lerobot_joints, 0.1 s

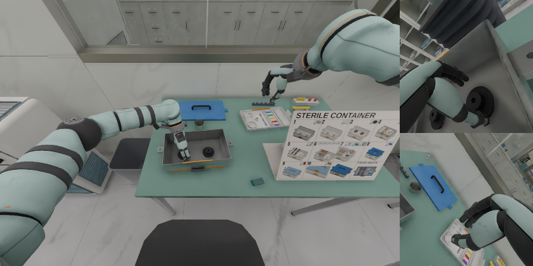R joints 84 81 -56 118 104 -85 70, 501 -222 320, 0 0 -100, 97 26 0, 23, tips 13 21 105, 18 57 106, 4 57 106. L joints 76 34 -80 69 148 -98 -79, 455 80 38, 0 -1 -100, 88 48 0, 66, tips 13 0 105, 18 -79 106, 3 -79 106. Torso joints 241. Base. Head 0 44. Camera 142 -1 580, 62 0 -78, 0 -100 0
{"right_j1.pos": 84.4, "right_j2.pos": 81.0, "right_j3.pos": -55.5, "right_j4.pos": 117.6, "right_j5.pos": 104.4, "right_j6.pos": -85.2, "right_j7.pos": 70.3, "right_grip.pos": 29, "right_thumb_x.pos": 12.8, "right_thumb_y.pos": 21.2, "right_thumb_z.pos": 104.6, "right_index_x.pos": 17.9, "right_index_y.pos": 57.3, "right_index_z.pos": 105.5, "right_middle_x.pos": 3.8, "right_middle_y.pos": 57.3, "right_middle_z.pos": 105.5, "left_j1.pos": 76.5, "left_j2.pos": 34.0, "left_j3.pos": -80.4, "left_j4.pos": 68.9, "left_j5.pos": 147.9, "left_j6.pos": -97.7, "left_j7.pos": -79.0, "left_grip.pos": 82, "left_thumb_x.pos": 13.1, "left_thumb_y.pos": -0.2, "left_thumb_z.pos": 104.7, "left_index_x.pos": 17.7, "left_index_y.pos": -78.7, "left_index_z.pos": 105.7, "left_middle_x.pos": 3.4, "left_middle_y.pos": -78.9, "left_middle_z.pos": 105.6, "t1.pos": 241.0, "forward.pos": 0.0, "left.pos": 0.0, "turn_left.pos": 0.0, "pan.pos": 0.1, "tilt.pos": 44.1}

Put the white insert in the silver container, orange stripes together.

{"right_j1.pos": 84.4, "right_j2.pos": 81.0, "right_j3.pos": -55.5, "right_j4.pos": 117.7, "right_j5.pos": 104.4, "right_j6.pos": -85.1, "right_j7.pos": 70.2, "right_grip.pos": 29, "right_thumb_x.pos": 12.5, "right_thumb_y.pos": 21.4, "right_thumb_z.pos": 104.6, "right_index_x.pos": 17.8, "right_index_y.pos": 57.4, "right_index_z.pos": 105.5, "right_middle_x.pos": 3.8, "right_middle_y.pos": 57.2, "right_middle_z.pos": 105.5, "left_j1.pos": 78.9, "left_j2.pos": 36.3, "left_j3.pos": -79.7, "left_j4.pos": 72.3, "left_j5.pos": 150.4, "left_j6.pos": -99.4, "left_j7.pos": -75.7, "left_grip.pos": 83, "left_thumb_x.pos": 12.9, "left_thumb_y.pos": -0.2, "left_thumb_z.pos": 104.6, "left_index_x.pos": 17.3, "left_index_y.pos": -78.4, "left_index_z.pos": 105.6, "left_middle_x.pos": 3.4, "left_middle_y.pos": -79.3, "left_middle_z.pos": 105.5, "t1.pos": 241.0, "forward.pos": 0.0, "left.pos": 0.0, "turn_left.pos": 0.0, "pan.pos": 0.1, "tilt.pos": 44.0}
